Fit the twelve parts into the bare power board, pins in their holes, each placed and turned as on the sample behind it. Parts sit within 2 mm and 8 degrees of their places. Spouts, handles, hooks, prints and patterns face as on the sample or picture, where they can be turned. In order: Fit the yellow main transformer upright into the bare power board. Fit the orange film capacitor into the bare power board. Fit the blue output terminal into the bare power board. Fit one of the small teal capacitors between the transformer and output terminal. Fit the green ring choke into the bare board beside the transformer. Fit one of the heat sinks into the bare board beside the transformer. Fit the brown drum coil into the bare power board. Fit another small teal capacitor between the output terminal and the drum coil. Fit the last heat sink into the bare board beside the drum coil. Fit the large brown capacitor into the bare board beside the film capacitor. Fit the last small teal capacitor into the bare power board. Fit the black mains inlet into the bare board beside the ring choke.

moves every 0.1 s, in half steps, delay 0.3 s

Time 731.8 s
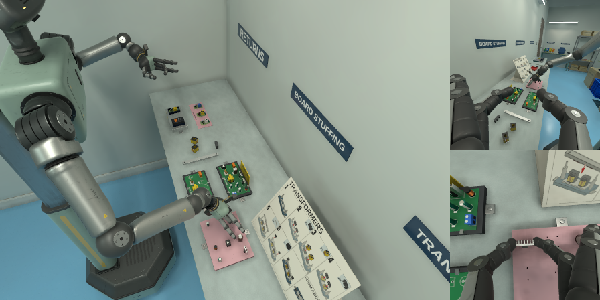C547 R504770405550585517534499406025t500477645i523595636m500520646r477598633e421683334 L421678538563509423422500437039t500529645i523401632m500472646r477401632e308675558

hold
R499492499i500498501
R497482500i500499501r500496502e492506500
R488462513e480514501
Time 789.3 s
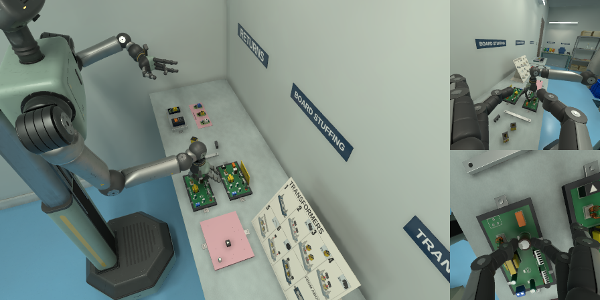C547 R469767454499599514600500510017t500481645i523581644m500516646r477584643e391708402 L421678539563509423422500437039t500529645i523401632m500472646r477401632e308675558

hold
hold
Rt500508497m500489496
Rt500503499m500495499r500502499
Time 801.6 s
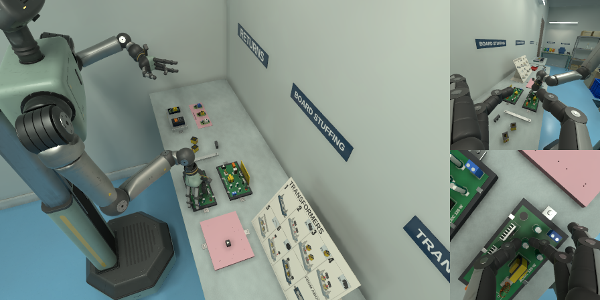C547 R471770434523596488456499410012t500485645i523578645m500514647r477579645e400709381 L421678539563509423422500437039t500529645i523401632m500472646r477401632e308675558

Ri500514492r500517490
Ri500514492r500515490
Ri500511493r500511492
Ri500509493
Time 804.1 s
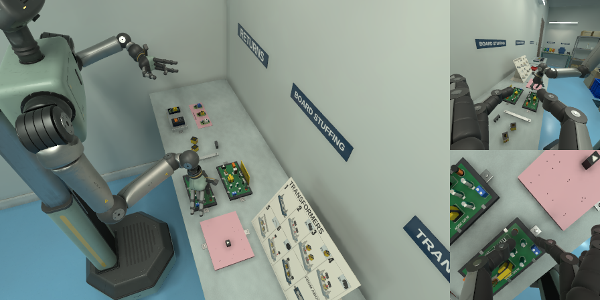C547 R479760418522597494477500403031t500475645i523603629m500524647r477599632e396709375 L421678538563509423422500437039t500529645i523401632m500472646r477401632e308675558

R552502395500460506500
R551506394500460506500
R548510400500462506500
R543520411499468504500
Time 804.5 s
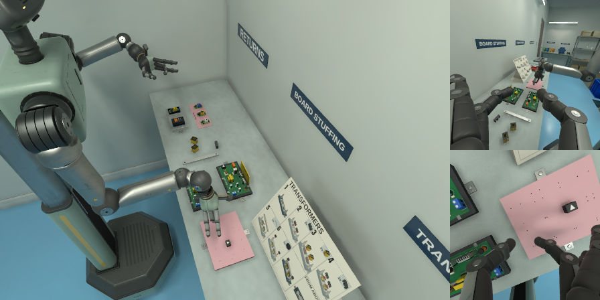C547 R489760399519598500503500400031t500475645i523603629m500524647r477599632e392710382 L421678539563509423422500437039t500529645i523401632m500472646r477401632e308675558

R534528430497474503500
R520524458499484501500
R508514480
hold
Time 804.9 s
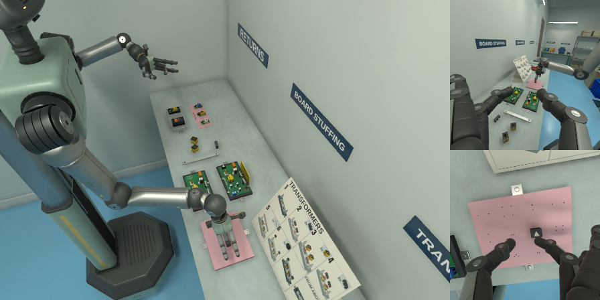C547 R501765378513599505531500405031t500475645i523603629m500524647r477599632e404707387 L421678538563509423422500437039t500529645i523401632m500472646r477401632e308675558

hold
hold
hold
R500504497
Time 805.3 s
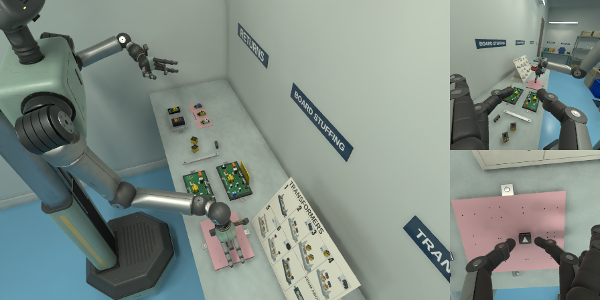C547 R502767375513599505534500406031t500475645i523603629m500524647r477599632e406707387 L421678539563509423422500437039t500529645i523401632m500472646r477401632e308675558

R499508499
R499512499
R499516499
R499516499
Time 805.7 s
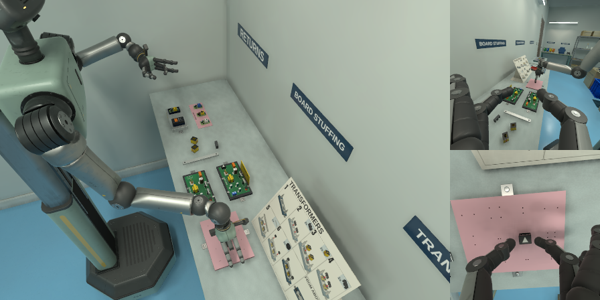C547 R502768375513599505534500406031t500475645i523603629m500524647r477599632e406707387 L421678538563509423422500437039t500529645i523401632m500472646r477401632e308675558

R499510499
R500504497
hold
R499500499
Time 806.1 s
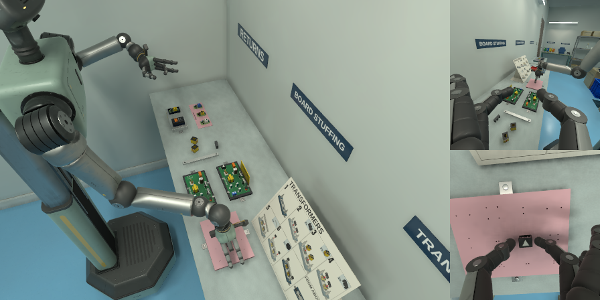C547 R502771376513599505534500406031t500475645i523603629m500524647r477599632e406707388 L421678539563509423422500437039t500529645i523401632m500472646r477401632e308675558

hold
Rt500502500m500497500r500503497
Rt500505500m500494500
Rt500505500
Rt500505500m500494500
Rt500505500m500497500
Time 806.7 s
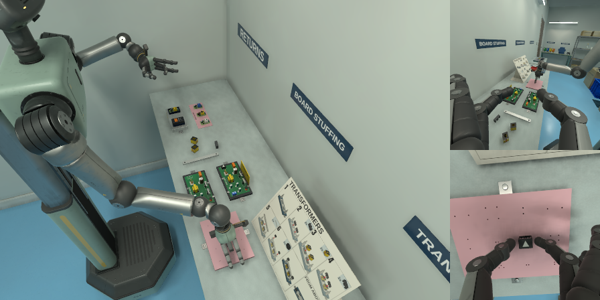C547 R502771376513599505534500406030t500475645i523603629m500523647r477599632e406707388 L421678539563509423422500437039t500529645i523401632m500472646r477401632e308675558

Rt500505500m500499499
Rt500503499i500499501m500493498
Rt500505498i500497503m500488496r500501499
Rt500507497i500494505m500483494r500497502
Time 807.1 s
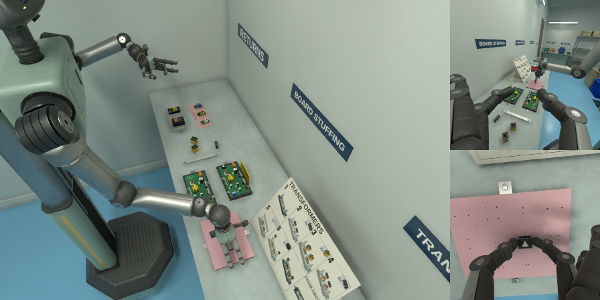C547 R502771376513599505534500406021t500480645i523603629m500519648r477599633e406707388 L421678538563509423422500437039t500529645i523401632m500472646r477401632e308675558

Rt500508497i500494505m500485494r500495504
Rt500509497i500494505m500485495r500495504
Ri500494505r500497502
Ri500493505r500498501
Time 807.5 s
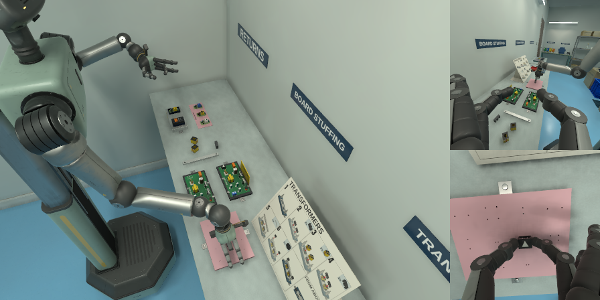C547 R502772376513599505534500406019t500481645i523599632m500518647r477595636e406707388 L421678539563509423422500437039t500529645i523401632m500472646r477401632e308675558

R499498499i500493504r500498501
R499490499i500493504r500497502
R496480502500498500500i500493504r500495503
R489462514500490500500i500493504m500485494
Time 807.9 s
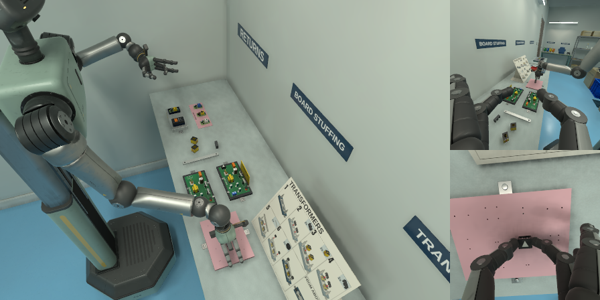C547 R502771376513599505534500406019t500481645i523591638m500518647r477590639e406707388 L421678538563509423422500437039t500529645i523401632m500472646r477401632e308675558

R481446532500482500500i500493504
R468450557500470500500
R455464579500458500500i500496502r500498501
R447480590500452500500
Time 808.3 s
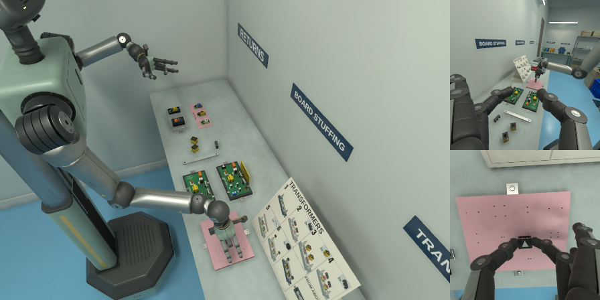C547 R500764379513599505540500408019t500481645i523582643m500517647r477585642e403708387 L421678538563509423422500437039t500529645i523401632m500472646r477401632e308675558

R447494590500452500500
R449500592501450501500r500498501
R447502593501450501500
R449500589500452500500
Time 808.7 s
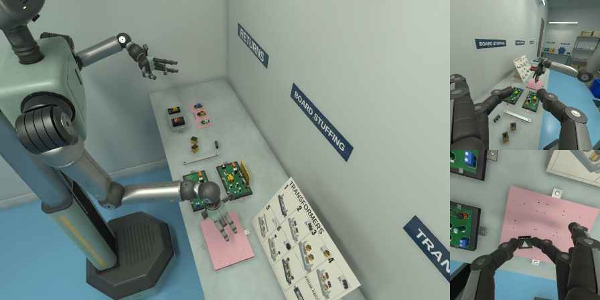C547 R489759398511599508568499427019t500481645i523579645m500517647r477583643e393710389 L421678539563509423422500437039t500529645i523401632m500472646r477401632e308675558

R449500592501452501500
R447500593501452501500i500499500r500498501
R447500593500450500500
R446500592500450500500
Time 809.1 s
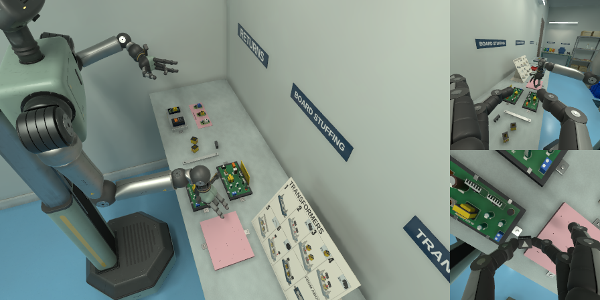C547 R479759416508599511588499453019t500481645i523578645m500517647r477582644e387710392 L421678539563509423422500437039t500529645i523401632m500472646r477401632e308675558

R450498590503452500500
R447498593503452500500
R450500590501452501500
R451510586501454501500
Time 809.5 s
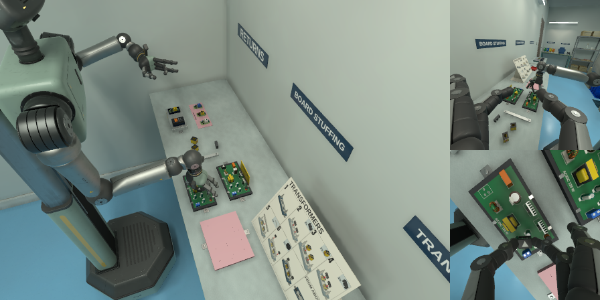C547 R466759440502599513600498494019t500481645i523577645m500517647r477581644e382710395 L421678539563509423422500437039t500529645i523401632m500472646r477401632e308675558

R458518573503462500500
R470528549503474500500
R482536527500484500500
R492530509
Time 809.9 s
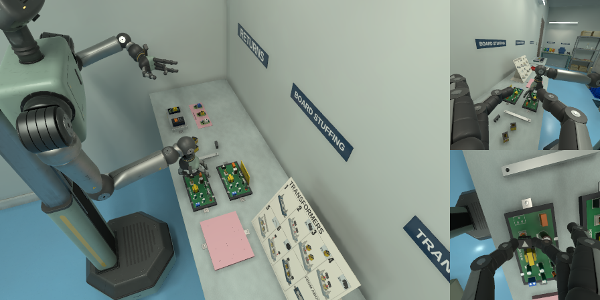C547 R456761456498599513597499524019t500481645i523577645m500517647r477581644e382710398 L421678539563509423422500437039t500529645i523401632m500472646r477401632e308675558

R499516499
R500506497
hold
hold
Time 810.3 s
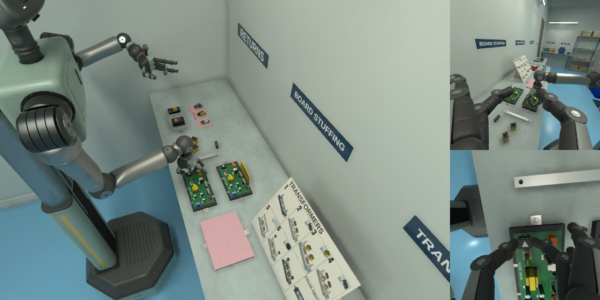C547 R453767462497599513594499534019t500481645i523577645m500517647r477581644e383710399 L421678539563509423422500437039t500529645i523401632m500472646r477401632e308675558

hold
R500500497
R500504497497500503500
R500506500496500502500
R500504500
R500502497
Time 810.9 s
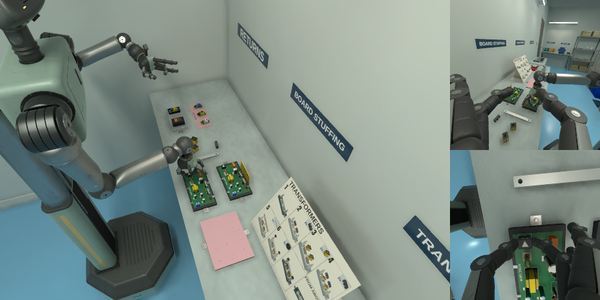C547 R453768462497599513594498534019t500481645i523577645m500517647r477581644e383709399 L421678539563509423422500437039t500529645i523401632m500472646r477401632e308675558

R497502497
R497504497
R499504499
R500504497
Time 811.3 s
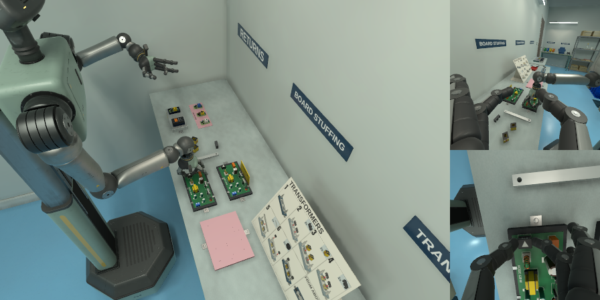C547 R454769462496599511594500534019t500481645i523577645m500517647r477581644e384709399 L421678539563509423422500437039t500529645i523401632m500472646r477401632e308675558

hold
hold
R499500499
hold
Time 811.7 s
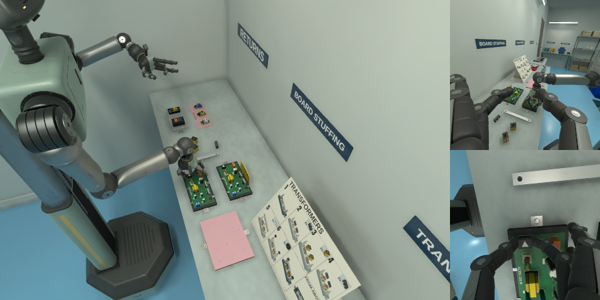C547 R453770462496599511594500534019t500481645i523577645m500517647r477581644e384709399 L421678539563509423422500437039t500529645i523401632m500472646r477401632e308675558

hold
Rt500507498m500489497
Rt500502499m500496499
Rt500499500m500501500
hold
Rt500499500
Rt500499500m500501500
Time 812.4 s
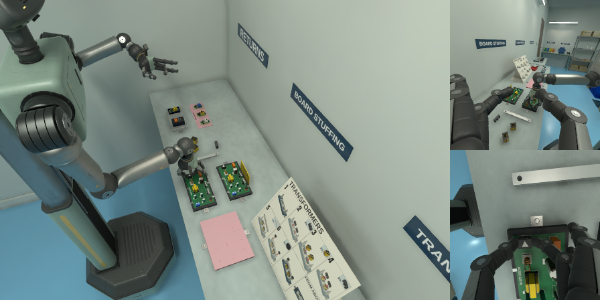C547 R453770462496599511594500534021t500480645i523577645m500518647r477581644e384709399 L421678539563509423422500437039t500529645i523401632m500472646r477401632e308675558

Rt500497500m500503500
Rt500494500i500508496m500505500r500507496
Rt500496500i500516491r500513492
Rt500498500i500517490m500502500r500517489
Ri500516489
Rr500509493
Ri500507494r500505495
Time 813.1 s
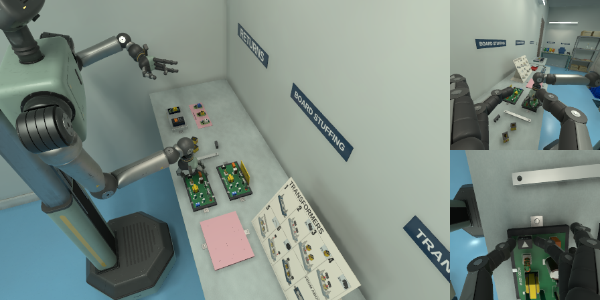C547 R453770462496599511594500534030t500475645i523584642m500523647r477586641e384709399 L421678539563509423422500437039t500529645i523401632m500472646r477401632e308675558

Ri500504497m500500499
Rr500504496
Ri500501499r500504496
Rr500504496
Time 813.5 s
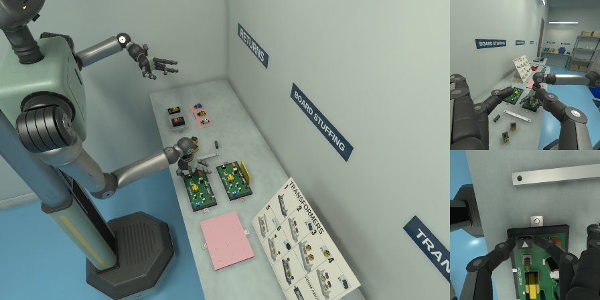C547 R453770462496599511594500534031t500475645i523600631m500524647r477599632e384709399 L421678539563509423422500437039t500529645i523401632m500472646r477401632e308675558

hold
Re513498507
R499498499
R497498497501500501500e519496509
Rr500504496e522496512
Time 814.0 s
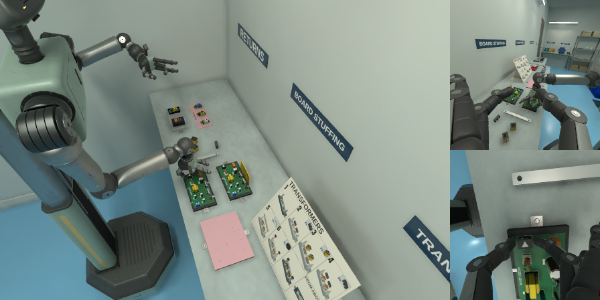C547 R453770462496599511594500534031t500475645i523602629m500524646r477598633e384709399 L421678539563509423422500437039t500529645i523401632m500472646r477401632e308675558

Re524496509
Re524496506
Re528494508
Rr500504496e531494508
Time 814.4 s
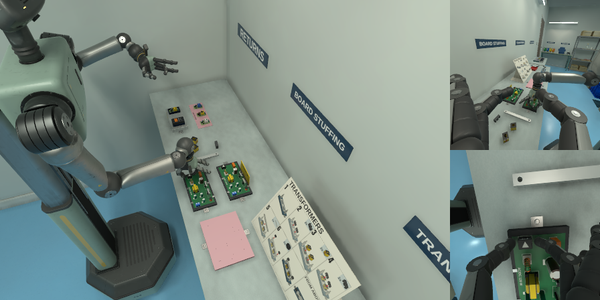C547 R453770462496599511594500534031t500475645i523602629m500524646r477598633e389709401 L421678539563509423422500437039t500529645i523401632m500472646r477401632e308675558

Re533492506
R499498499e535492503
Re542490499
Re548490493
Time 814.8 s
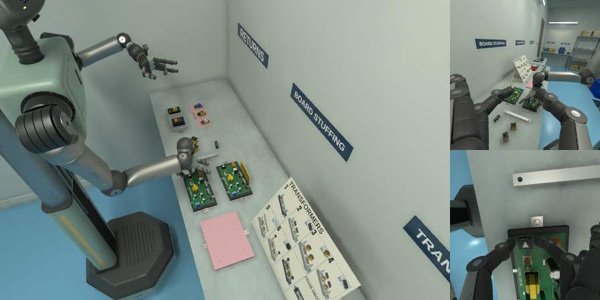C547 R454770462497599511594499534031t500475645i523602629m500524646r477597634e393708401 L421678539563509423422500437039t500529645i523401632m500472646r477401632e308675558

Rr500504496e544490489
hold
hold
hold
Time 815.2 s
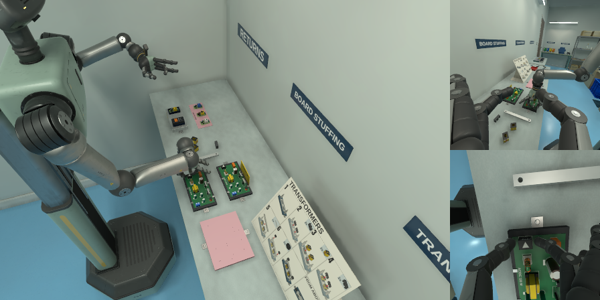C547 R454770462497599511594499534031t500475645i523602629m500524646r477597634e404706399 L421678539563509423422500437039t500529645i523401632m500472646r477401632e308675558

Rr500504497
R499498499e492500506
Re473504513
Rr500504496e461506515
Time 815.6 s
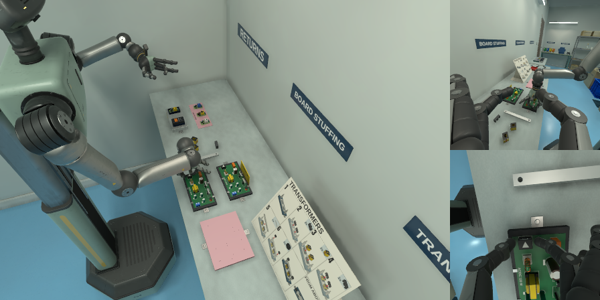C547 R453770462496599511594500534031t500475645i523602629m500524646r477597634e404706399 L421678539563509423422500437039t500529645i523401632m500472646r477401632e308675558

Re459508508
Rr500504497e465506502
R498500496r500502498e470506497
Rr500504497e474506495
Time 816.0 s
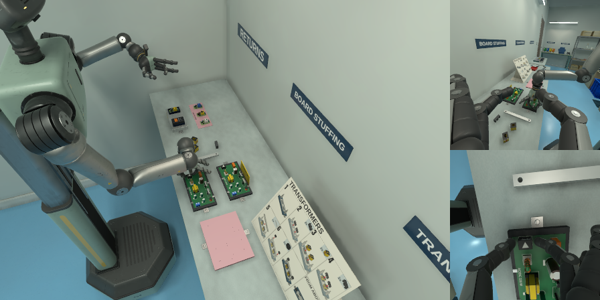C547 R454770462496599511594500534031t500475645i523602629m500524646r477599632e397707402 L421678539563509423422500437039t500529645i523401632m500472646r477401632e308675558

Rr500502498e476504494
R500498497r500501499e479504493
Re481504493
Rr500502498e484504493
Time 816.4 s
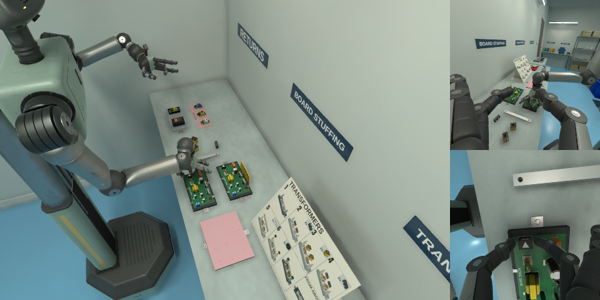C547 R453771462496599511594500534031t500475645i523602629m500524646r477603629e392708402 L421678539563509423422500437039t500529645i523401632m500472646r477401632e308675558

Re487502493
hold
Re491502495
R500500497
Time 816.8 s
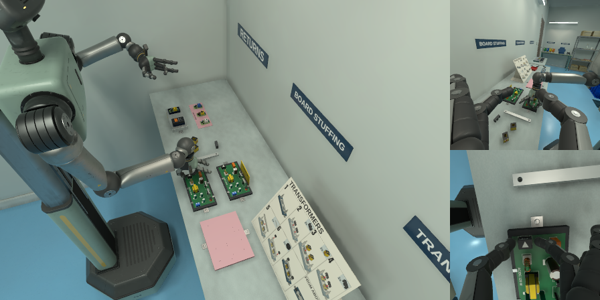C547 R453770462496599511594500534031t500475645i523602629m500524646r477601631e386709401 L421678539563509423422500437039t500529645i523401632m500472646r477401632e308675558

hold
R500498497
hold
hold
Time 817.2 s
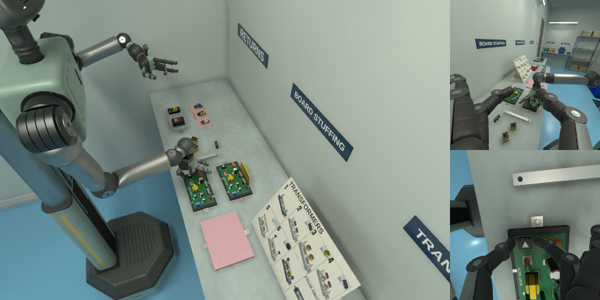C547 R453770462496599512594500534031t500475645i523602629m500524646r477601631e385709400 L421678539563509423422500437039t500529645i523401632m500472646r477401632e308675558

R500498497499500499500
Re502498507
R500496497t500497499m500503500e502498510
R499486499t500494499m500507500e503498508
R498470496t500490500m500510500e504500504
R503448491503502500500t500489500m500511500e510500493
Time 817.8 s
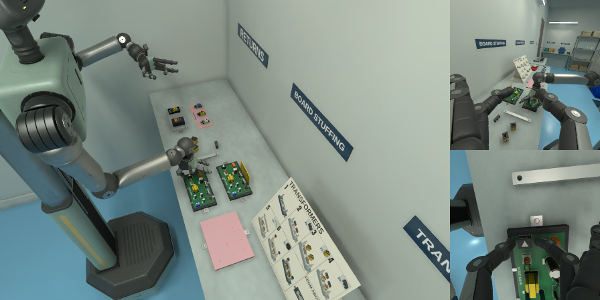C547 R454770462496599511594500534031t500475645i523602629m500524646r477601631e385709399 L421678539563509423422500437039t500529645i523401632m500472646r477401632e308675558

R511434480509504503500t500488500m500511500
R516414460517508505500t500487500m500512500
R524400440527512509500t500487500m500512500
R535406428531514511500t500487500m500512500e502496516
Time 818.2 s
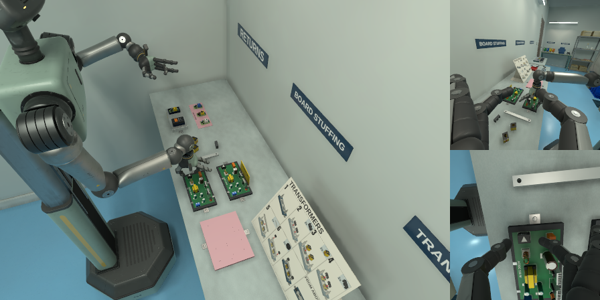C547 R455766462497599510594500533048t500467645i523602629m500533646r477601631e385709400 L421678539563509423422500437039t500529645i523401632m500472646r477401632e308675558

R538430431526514508500t500487500m500512500e517496514
R538446437524512506500t500487500m500512500e528496505
R531460450520510505500t500488500m500511500e530498501
R519478468511506503500t500489500m500511500e521498498
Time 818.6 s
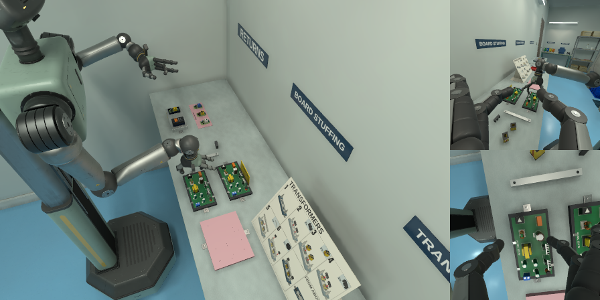C547 R460748452493596527596500526076t500453645i523602629m500547647r477601631e385709401 L421678539563509423422500437039t500529645i523401632m500472646r477401632e308675558

R508494483504504501500t500487500m500511500e511500497
Rt500488500m500511500
Rm500510500
hold
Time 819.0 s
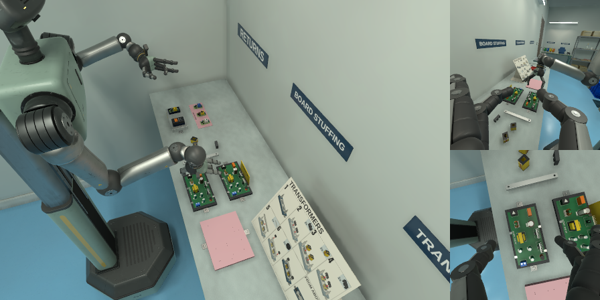C547 R467739442492591542598500519107t500438645i523602629m500563647r477601631e390708402 L421678539563509423422500437039t500529645i523401632m500472646r477401632e308675558

Rt500496500m500502500
hold
hold
Rt500499500
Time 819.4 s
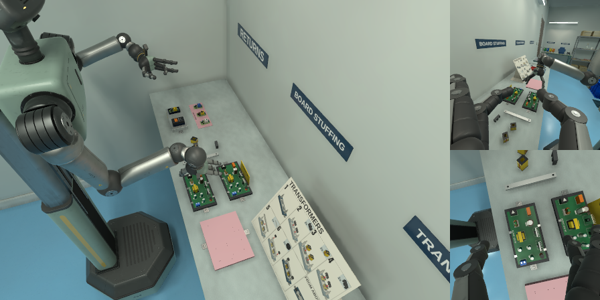C547 R467740442492591542598500519126t500428645i523602629m500575647r477601631e390709402 L421678539563509423422500437039t500529645i523401632m500472646r477401632e308675558

hold
hold
hold
hold
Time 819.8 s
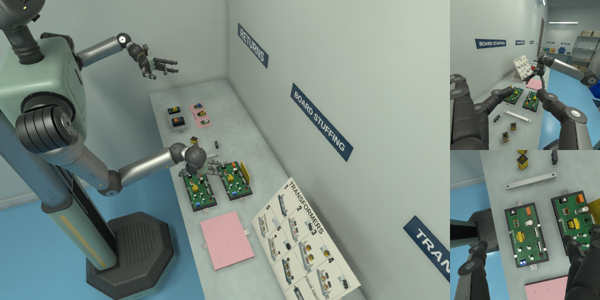C547 R467740442492591542598500519126t500424645i523602629m500574647r477601631e390709402 L421678539563509423422500437039t500529645i523401632m500472646r477401632e308675558

hold
hold
hold
hold
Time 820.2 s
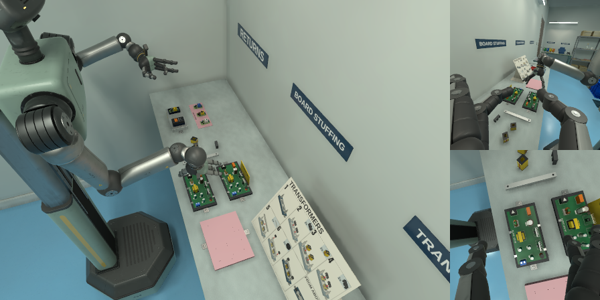C547 R467740442492591542598500519126t500424645i523602629m500574647r477601631e390709402 L421678539563509423422500437039t500529645i523401632m500472646r477401632e308675558

hold
hold
hold
hold
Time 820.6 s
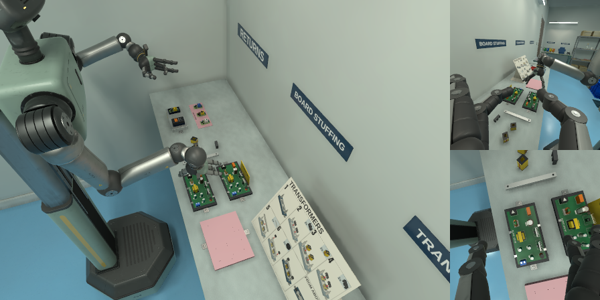C547 R467740442492591542598501519126t500424645i523602629m500574647r477601631e390709402 L421678539563509423422500437039t500529645i523401632m500472646r477401632e308675558

done
